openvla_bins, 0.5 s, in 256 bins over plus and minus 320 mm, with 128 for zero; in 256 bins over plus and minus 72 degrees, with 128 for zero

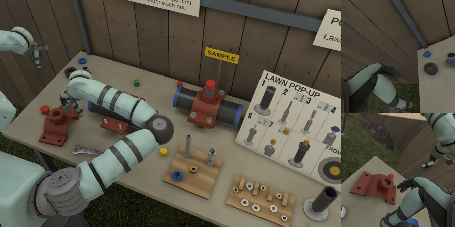R -362 -19 1152, 1 63 77, -76 -50 42, 76, tips 13 -5 104, 20 84 106, 5 83 105. L -542 -217 1282, 1 64 77, 29 74 -61, 57, tips 13 -4 105, 20 -74 106, 5 -74 105. Base. Camera 1018, -1 -63 -77

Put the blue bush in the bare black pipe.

128 128 128 128 128 128 240 128 128 128 128 128 128 128 128 128 121 127 137 128 125 124 181 128 128 128 128 128 128 128 128 128 128 128 128
